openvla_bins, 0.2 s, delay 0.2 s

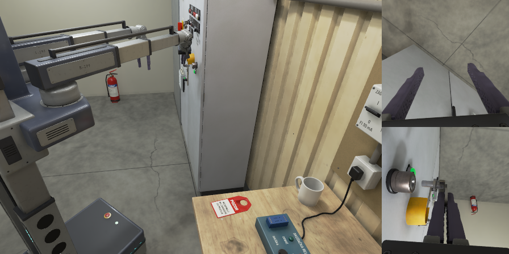R -51 -441 1602, -10 39 92, -99 7 -13, 3. L -324 -420 1645, -1 85 53, -81 -32 50, 80. Camera 787, 1 -85 -53

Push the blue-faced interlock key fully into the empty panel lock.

128 128 128 128 128 128 0 128 128 128 128 128 128 255
